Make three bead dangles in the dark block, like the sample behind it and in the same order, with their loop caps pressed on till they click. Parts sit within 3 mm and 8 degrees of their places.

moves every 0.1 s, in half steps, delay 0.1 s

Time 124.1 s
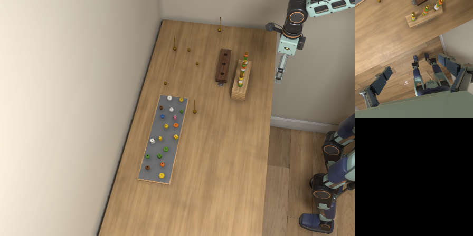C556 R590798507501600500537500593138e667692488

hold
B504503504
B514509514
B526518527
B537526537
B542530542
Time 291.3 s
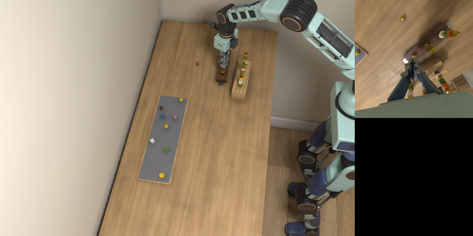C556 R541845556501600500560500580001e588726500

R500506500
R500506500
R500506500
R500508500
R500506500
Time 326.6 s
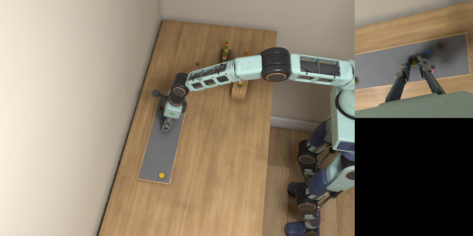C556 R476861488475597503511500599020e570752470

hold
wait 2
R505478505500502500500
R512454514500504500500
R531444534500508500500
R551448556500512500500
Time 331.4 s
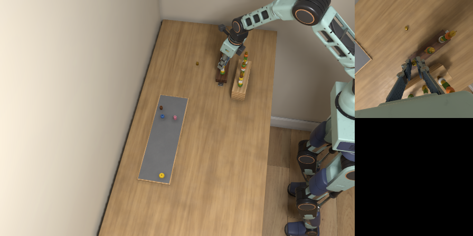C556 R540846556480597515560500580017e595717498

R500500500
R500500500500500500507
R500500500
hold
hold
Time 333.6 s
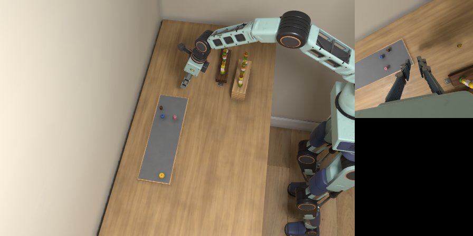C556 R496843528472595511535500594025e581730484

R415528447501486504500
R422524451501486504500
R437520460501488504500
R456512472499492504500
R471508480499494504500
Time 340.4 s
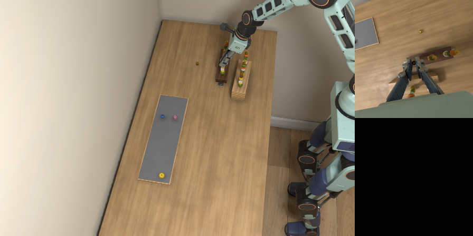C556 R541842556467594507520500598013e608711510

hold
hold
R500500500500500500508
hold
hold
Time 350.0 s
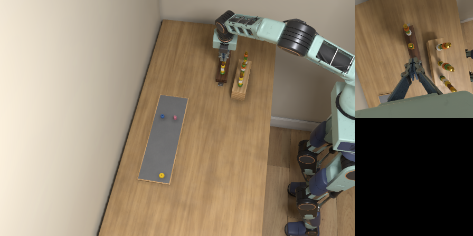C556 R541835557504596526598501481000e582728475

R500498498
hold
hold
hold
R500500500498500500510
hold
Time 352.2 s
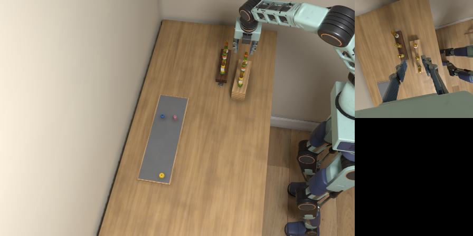C556 R559810543504597525598501481050e605706463

hold
hold
hold
hold
hold
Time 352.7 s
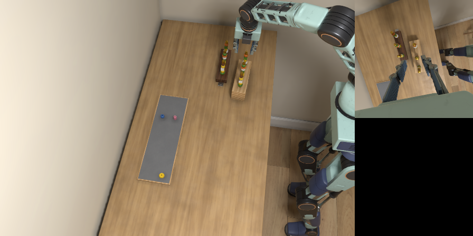C556 R559810543504597525598501481050e606706463

hold
hold
hold
hold
hold
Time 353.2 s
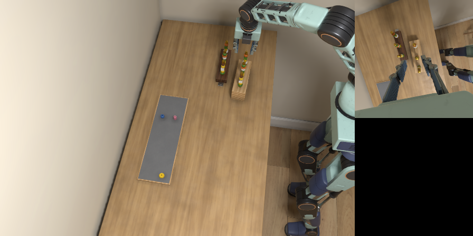C556 R559810543504597525598501481050e605706463

done
